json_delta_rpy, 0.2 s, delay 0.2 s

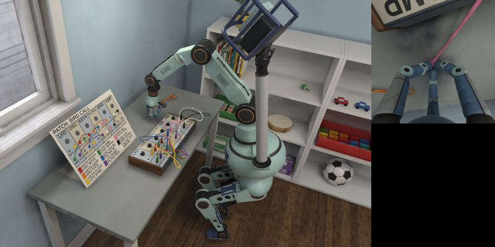R 492 -130 762, 1 -1 -100, 89 46 0, 7, tips 0 -12 147, 10 5 147, -10 6 147. Base. Camera 185 1343 1787, 6 -81 -58, -99 -12 7

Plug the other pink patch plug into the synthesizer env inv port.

{"arm": {"position": {"x": 0.1, "y": 0.2, "z": 9.4}, "grip": 0.04}}
